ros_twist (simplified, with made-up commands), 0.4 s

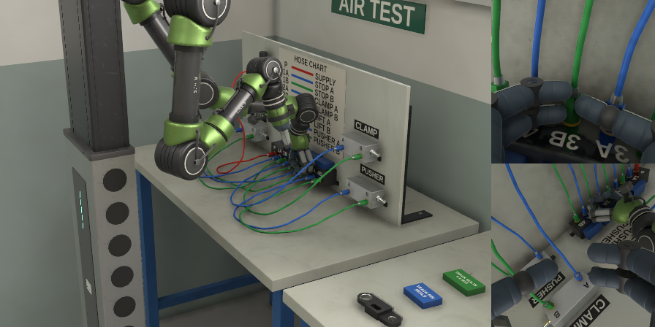R 401 -101 1112, 49 44 -75, 20 78 59, 24, tips 0 -21 129, 12 20 130, -12 20 130. L 581 96 888, 0 -22 -98, 2 98 -22, 4, tips 0 10 128, 12 -10 130, -12 -12 130. Base. Camera -635 -1806 1776, 44 83 -35, 88 -47 -1

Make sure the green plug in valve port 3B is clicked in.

right_twist: {linear: {x: 0.000, y: 0.000, z: 0.000}, angular: {x: 0.00, y: 0.00, z: 0.00}}
right_gripper: {position: 0.024}
right_thumb: {thumb_x: 0.000, thumb_y: 0.000, thumb_z: 0.000}
right_index: {index_x: 0.000, index_y: 0.000, index_z: 0.000}
right_middle: {middle_x: 0.000, middle_y: 0.000, middle_z: 0.000}
left_twist: {linear: {x: 0.017, y: 0.000, z: 0.003}, angular: {x: 0.00, y: 0.00, z: 0.00}}
left_gripper: {position: 0.000}
left_thumb: {thumb_x: 0.000, thumb_y: 0.000, thumb_z: 0.000}
left_index: {index_x: 0.000, index_y: 0.000, index_z: 0.000}
left_middle: {middle_x: 0.000, middle_y: 0.000, middle_z: 0.000}
cmd_vel: {linear: {x: 0.000, y: 0.000}, angular: {z: 0.000}}
